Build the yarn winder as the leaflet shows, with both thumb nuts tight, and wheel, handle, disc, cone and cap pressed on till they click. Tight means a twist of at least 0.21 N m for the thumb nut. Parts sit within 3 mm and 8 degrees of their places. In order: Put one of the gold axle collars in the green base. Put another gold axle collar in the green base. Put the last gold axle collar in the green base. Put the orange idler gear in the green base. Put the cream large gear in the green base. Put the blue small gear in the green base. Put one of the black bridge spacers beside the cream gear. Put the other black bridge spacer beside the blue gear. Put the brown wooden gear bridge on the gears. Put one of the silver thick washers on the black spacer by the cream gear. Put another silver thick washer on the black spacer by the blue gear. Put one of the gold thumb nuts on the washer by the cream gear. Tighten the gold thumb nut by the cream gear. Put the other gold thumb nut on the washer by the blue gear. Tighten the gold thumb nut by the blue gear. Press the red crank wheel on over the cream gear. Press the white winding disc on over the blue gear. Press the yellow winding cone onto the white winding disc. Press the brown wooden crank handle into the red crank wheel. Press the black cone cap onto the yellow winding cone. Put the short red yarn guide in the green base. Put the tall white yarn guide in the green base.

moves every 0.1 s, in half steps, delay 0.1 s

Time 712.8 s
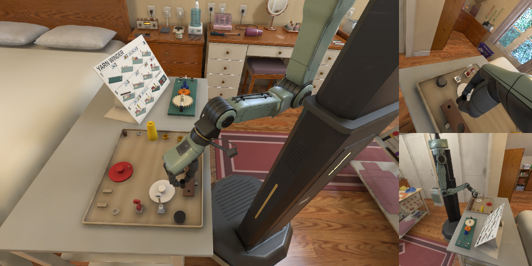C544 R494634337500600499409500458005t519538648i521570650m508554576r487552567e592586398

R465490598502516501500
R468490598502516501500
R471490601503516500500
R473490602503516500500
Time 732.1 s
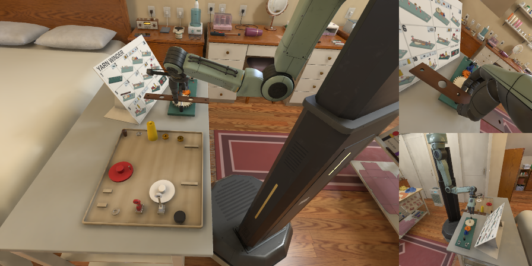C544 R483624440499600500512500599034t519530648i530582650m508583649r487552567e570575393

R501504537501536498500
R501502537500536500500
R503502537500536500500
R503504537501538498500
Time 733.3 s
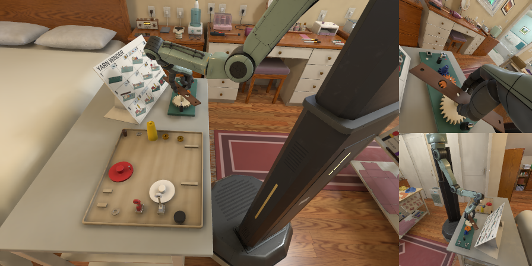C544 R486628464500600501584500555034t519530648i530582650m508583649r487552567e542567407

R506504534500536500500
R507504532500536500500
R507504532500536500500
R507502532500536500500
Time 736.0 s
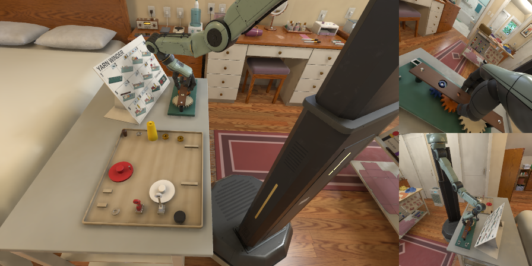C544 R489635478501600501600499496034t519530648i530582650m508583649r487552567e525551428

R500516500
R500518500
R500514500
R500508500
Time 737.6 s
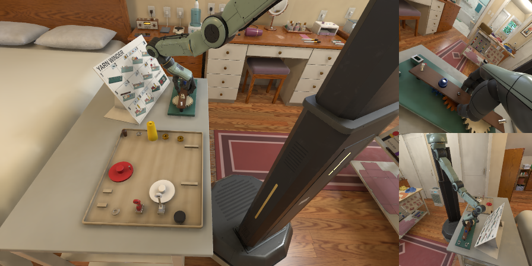C544 R489640478501600501600499496037t519528649i530583650m508584650r487552567e522548430

Rt500500499i500501500m500501500
Ri500501500m500501500
Rt500496500i500505500m500505500r500500501
Rt500493500i500507500m500507500r500498506
Rt500494501r500497508
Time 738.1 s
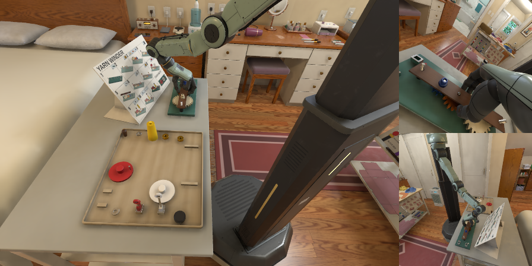C544 R489640478501600501600499496043t519525648i530587650m508587650r487552568e522548430

Rt500497500i500502500m500502500r500497508
R500492500r500499506
R500478500r500500504
R500476500r500500503
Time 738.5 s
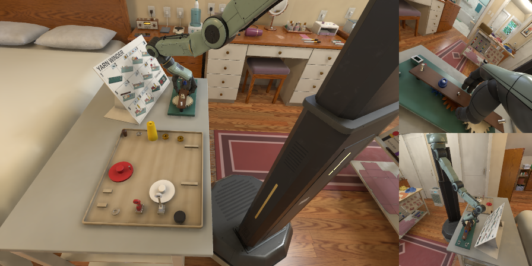C544 R489639478501600501600499496051t519521648i530591650m508591650r487548577e523549430

hold
hold
hold
hold
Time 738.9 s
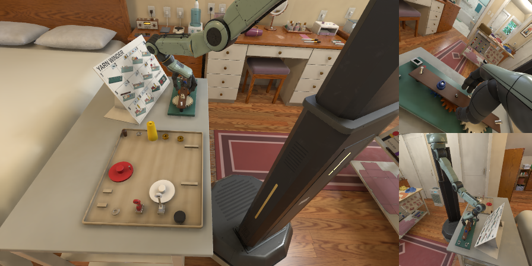C544 R489637478501600501600499496050t519521648i530591650m508591650r487548579e524550429

Rt500499501i500502501m500499500
Rt500492502i498510502m499489496
Rt500480502i494522501m498471476
Rt501474500i492527499m499464452
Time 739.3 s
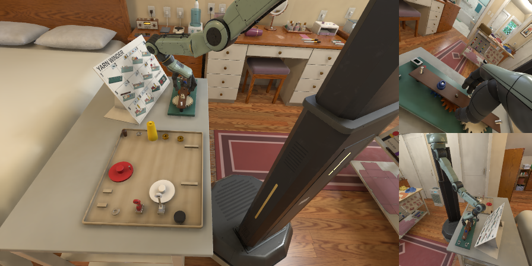C544 R489637478501600501600499496055t519516650i529597652m508584647r487548580e524550429

Rt501474497i493524496m501475453
Ri494513497m501491470
Rt500492498m501498489
Rm500499493
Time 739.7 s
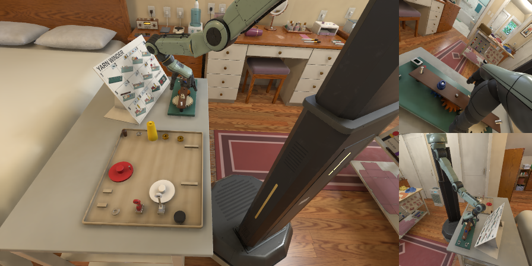C544 R489637478501600501600499496081t520488648i520623649m508552596r487548580e524550429

Rm500500494
hold
R495492496500498500500t500508501i500492501
R486480491500494500500t500512501i500488501
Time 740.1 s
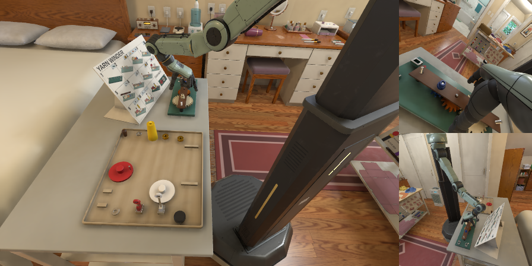C544 R489636478501600501600499496083t520487647i519625648m508552590r487548580e524550429

R474472484500486500500t500512501i500487501
R462470474500478500500t500510500i500489500
R453472466500472500500t500510500i500489500
R445474460500468500500t500510500i500489496
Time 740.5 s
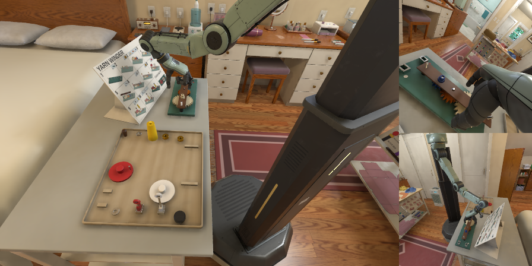C544 R482630474500600501600500509059t520502649i519608650m508552589r487548580e524552425

R442476457498466499500t500510496i500489490
R443480456500464500500t500511489i501490486
R444482454500464500500t501511484i502491485
R447482454500464500500i502491490
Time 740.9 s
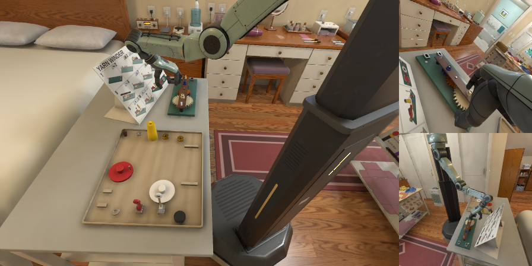C544 R470625464501600501594499535037t520516642i520593637m508552589r487548580e520552417

R447482454500464500500t502506490i502491496
R450486454500464500500t501507495i501490499
R451486452499464502500t501509497i501495500
R455488450499464502500t500509499i500496500
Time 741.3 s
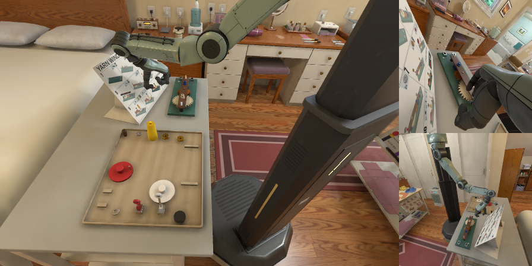C544 R458622454501600501580499560022t522525629i523581631m508552589r487548580e517552409

R457488452502464501500i500498500
R457488452500464500500t500502500
R458488450499464502500t500501500
R461490450499464502500t500499500
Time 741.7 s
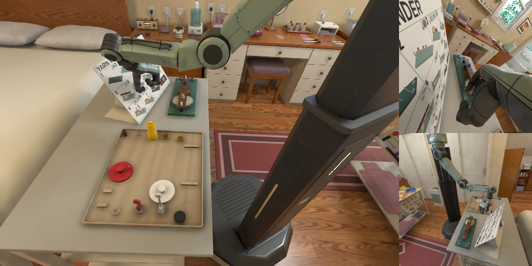C544 R448619443501600501560499580014t522532629i523579631m508552589r487548580e517554402

R467492449500464500500t501501499i501497499m500500499r500500499
R467492449500464500500t500501500i500500499m500500501r500500501
R468492448499464502500t500502500i500501500m500500501
R471492447499464502500i500501500r500500501
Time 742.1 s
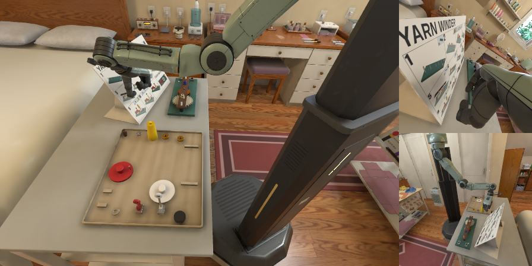C544 R440617431500600501536499593013t522533629i524578630m508552589r487548580e519555396

R474494447499464502500
R475494446499464502500
R475492446500464500500
R478494445500464500500
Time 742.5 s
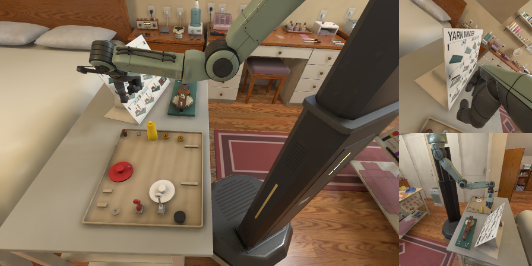C544 R434615419500600501508499600012t522534629i524579630m508552590r487548580e522558390

R481496445499464502500
R482496443499464502500
R486496457499472502500
R495500481499486502500
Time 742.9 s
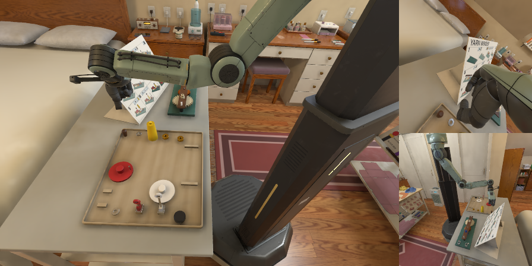C544 R430614407500600501481499598012t522534629i524579630m508552590r487548580e525560386

hold
hold
hold
hold
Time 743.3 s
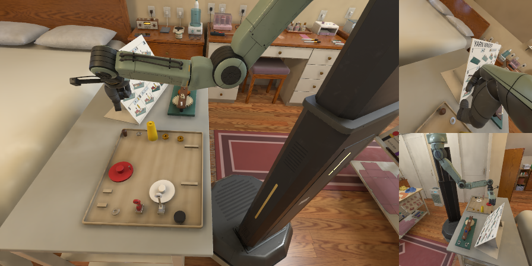C544 R429614406499600500478500597012t522534629i524579630m508552590r487548580e526560386

R495498475500486500500
R488498449500470500500
R487498440500464500500
R492498441500462500500
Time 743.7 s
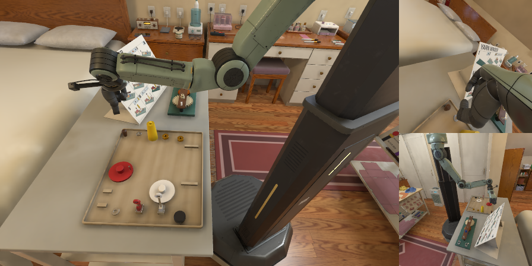C544 R428614399499600500463500593012t522534629i524579630m508552590r487548580e528561384

R494500441500462500500
R494500441500464500500
R497502441500464500500
R498502439499464502500
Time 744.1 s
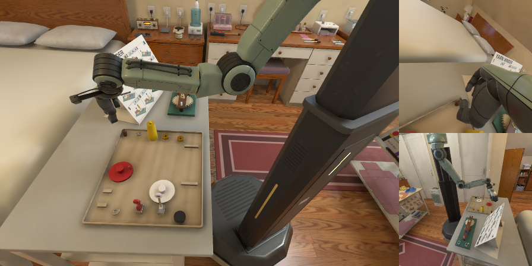C544 R426614385500600501438499579012t522534629i524579630m508552590r487548580e532563381

R500502438499464502500
R501502439497464500500
R506506440498464499500
R507506438500464500500
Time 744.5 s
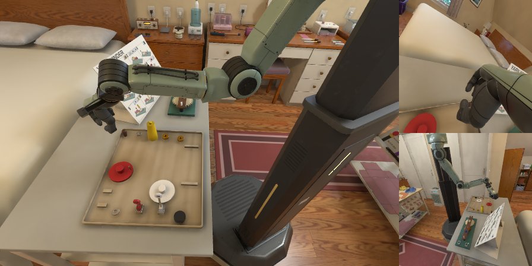C544 R426615372500600500419500559012t522534629i524579630m508552590r487548580e536565379

R507506435499464502500
R511508436497464500500
R514510436497464500500
R514512436500464500500
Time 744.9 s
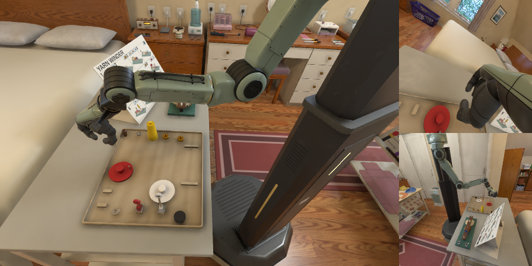C544 R428616357500600500406500534012t522534629i524579630m508552590r487548580e539566378

R515514435500464500500
R516516433497464500500
R521520434497464500500
R524524434498464499500
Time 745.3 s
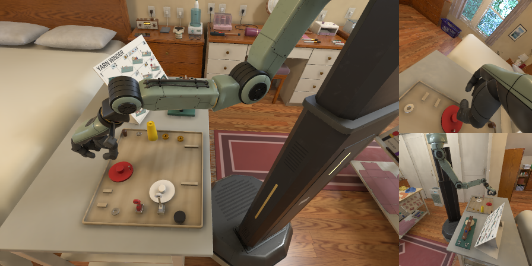C544 R432620342500600500400500506012t522534629i524579630m508552590r487548580e542567376

R525530432498464499500
R526534431499464502500
R526544434499466502500
R525552438498468499500
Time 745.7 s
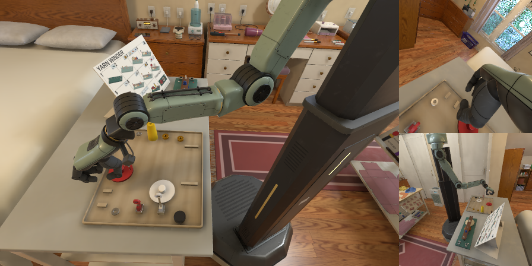C544 R437627327500600501402500478012t522534629i524579630m508552590r487548580e544568375

R521558453498474499500
R515558466497484500500
R510550482497492500500
R505536494
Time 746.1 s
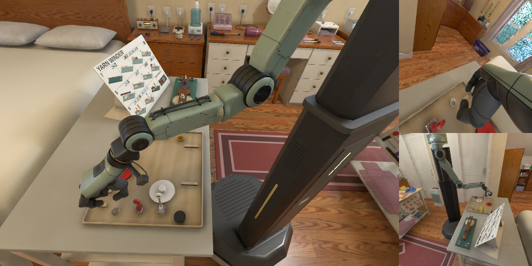C544 R441639317500600500408500462012t522534629i524579630m508552590r487548580e543567372

R501520498500498500500
hold
hold
hold
R502512501
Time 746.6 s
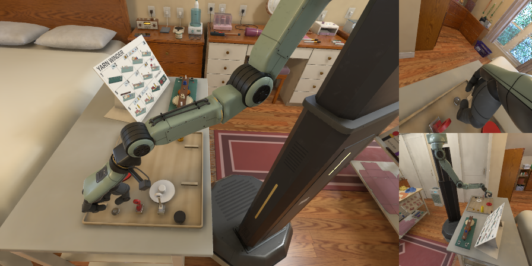C544 R442643317500600500408500461012t522534629i524579630m508552590r487548580e542566371

R502526501
R500538500
R500542500
R502536501
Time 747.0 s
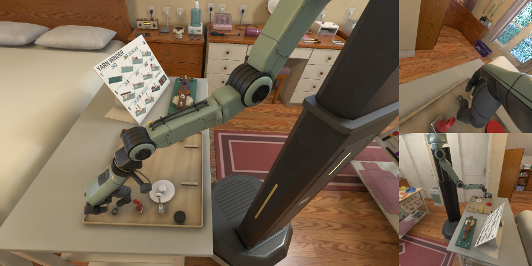C544 R442648317500600500408500461012t522534629i524579630m508552590r487548580e541566371

R500524500
R500510500
hold
hold
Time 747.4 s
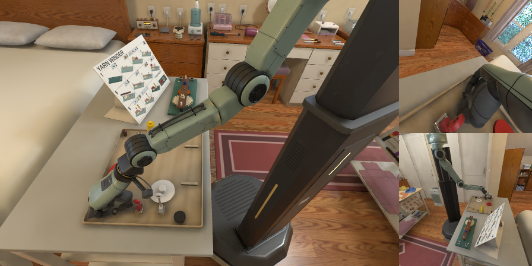C544 R442654317500600500408500461012t522534629i524578630m508552590r487548580e539565370

Rt500501500i500499501
Rt500505500i500496501
hold
Ri500495500
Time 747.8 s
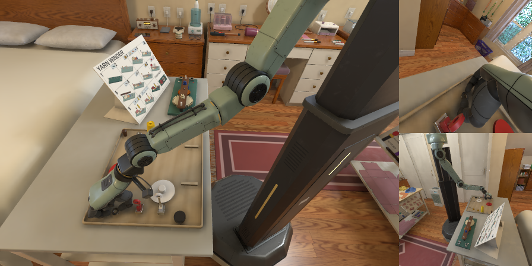C544 R442654317500600500408500461007t522538629i524576631m508552590r487548580e539565370

Ri500495500
Rt500497500i500499500
Rt500499499i500498499m500500498r500500498
Rt501501498i501497498m500499496r500500496
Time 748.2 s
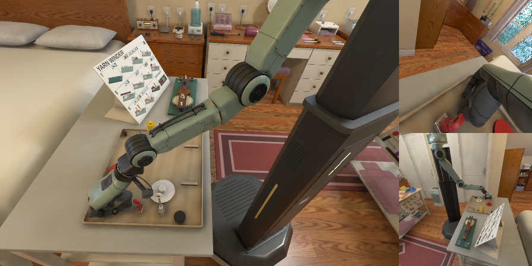C544 R442653317500600500408500461006t522537629i524573631m508552590r487548580e539565370

hold
Rt500503499i500496499m500500496r500500496
Rt500504499i500496499m500500496r500500497
R500492500m500500496r500500497
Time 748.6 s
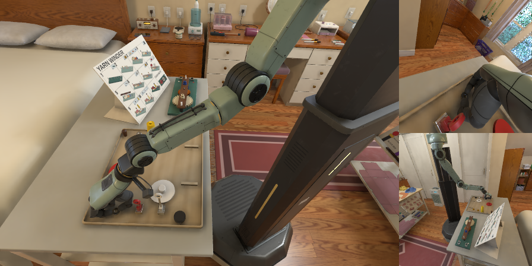C544 R442654317500600500408500461006t522537628i524573630m508552585r487548575e539565370

R500486500i501496498m500500496r500500497
R498482499t501505498i501495498m500500496r500501497
R500480500
R500478500m500501497r500501497
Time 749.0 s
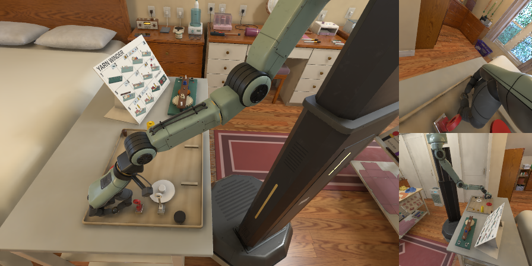C544 R442651317500600500408500461006t522537629i524572630m508552580r487549572e540565370

R500480500
R500488500
R500496500t500505498m500501498r500501498
hold
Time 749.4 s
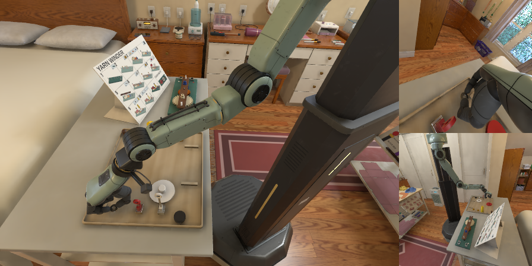C544 R442647317500600500408500461007t522537629i524572631m508553577r487550569e541566371

hold
R500494500r499502499
R500482500e500482500
R500468500e500464500
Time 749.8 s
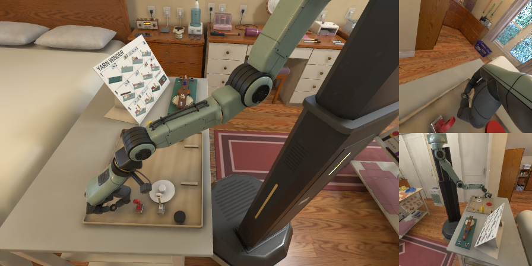C544 R442646317500600500408500461007t522537629i524572631m508554576r486551567e541566371

R500460500e500458500
R502468501e500466500
R502482501e500480500
R500496500
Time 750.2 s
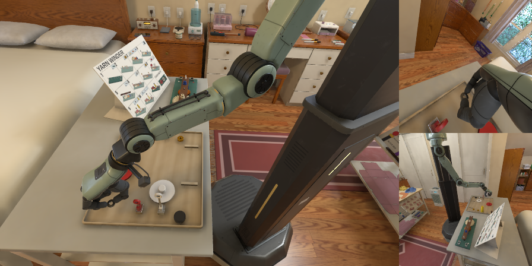C544 R442639317500600500408500461007t522537629i524572631m508554576r486552567e541558371

hold
hold
R500498500
hold
R505496512500502500500
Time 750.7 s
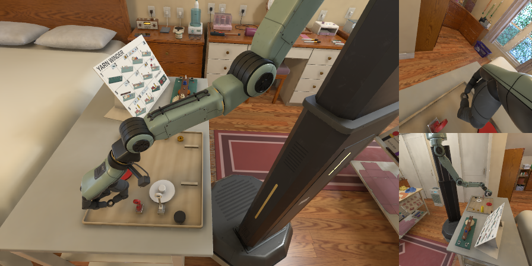C544 R442639317500600500408500461007t522537629i524572631m508554576r486552567e541557371

R510494529500504500500
R516492550500504500500
R523488566500506500500
R529486578500508500500
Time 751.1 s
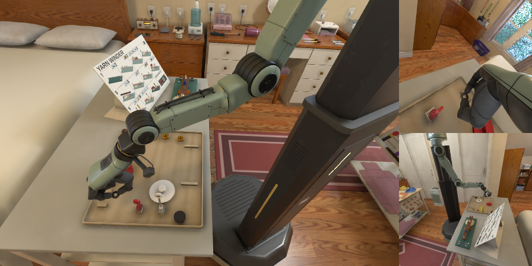C544 R445637325500600500407500463007t522537629i524572631m508554576r486552567e546560375

R531486591500508500500
R533486598500510500500
R535486599500510500500
R533486598500510500500
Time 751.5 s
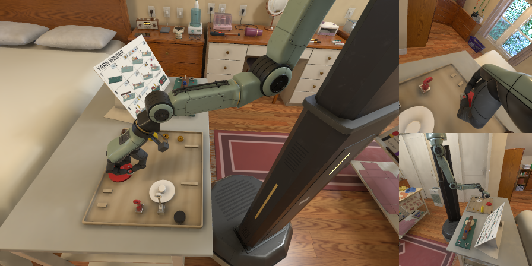C544 R452634345499600499405499470007t522537629i524572631m508554576r486552567e559565384

R533486598501510498500
R535488599501510498500
R534488600503510500500
R534488600503510500500
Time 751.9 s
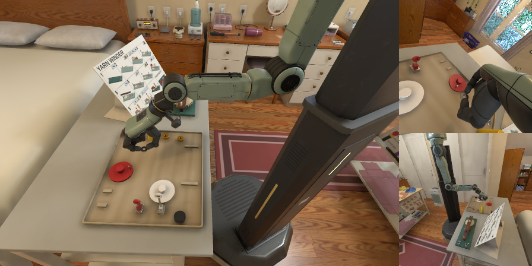C544 R460631367499600499403499477007t522537629i524572631m508554576r486552567e572567390

R534488600501510498500
R534490600501510498500
R534490600502510501500
R535492599503510500500
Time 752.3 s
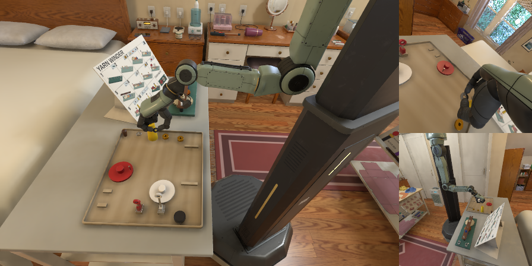C544 R467628389499600499401499484007t522537629i524572631m508554576r486552567e581567391

R535492599501510498500
R534494600501510498500
R534496603503510500500
R535498602503510500500
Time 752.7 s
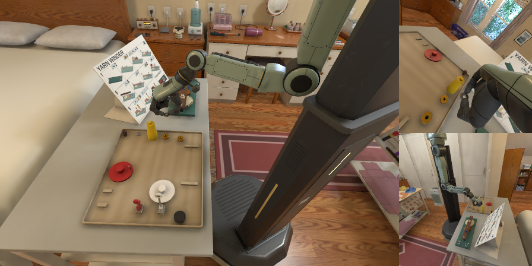C544 R475626411498600499400498492007t522537629i524572631m508554576r486552567e586567389

R534500600501510498500
R532504599501510498500
R533508598501510498500
R528514585503508497500
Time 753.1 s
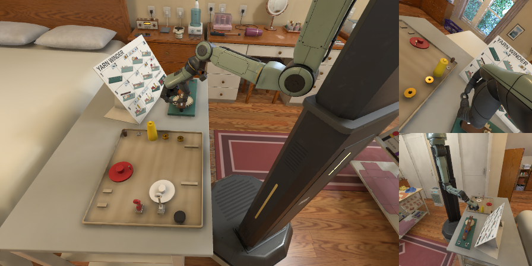C544 R483627432498600499400498499007t522537629i524572631m508554576r486552567e584567388

R522522570504506498500
R516528547503504500500
R507528524
R502520510501502498500
